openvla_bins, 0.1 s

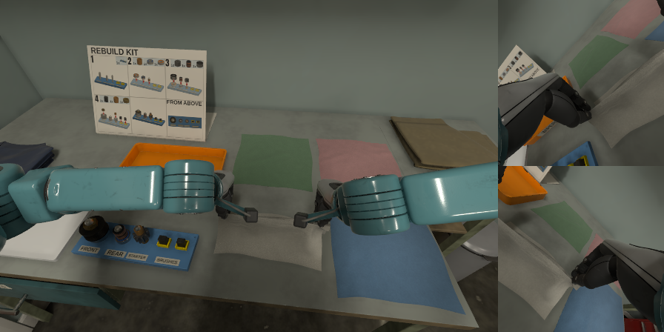R 155 113 511, 0 71 70, 12 -70 71, 0, tips 13 39 125, 22 47 125, 3 49 125. L -54 96 529, 0 71 70, -11 70 -71, 0, tips 15 -34 124, 21 -46 124, 4 -49 124. Base. Head 7 45. Camera 540, 0 -71 -70

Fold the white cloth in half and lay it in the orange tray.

128 123 123 128 128 128 0 128 128 128 128 128 128 128 128 128 128 122 123 128 128 128 0 128 128 128 128 128 128 128 128 128 128 128 128 128 128
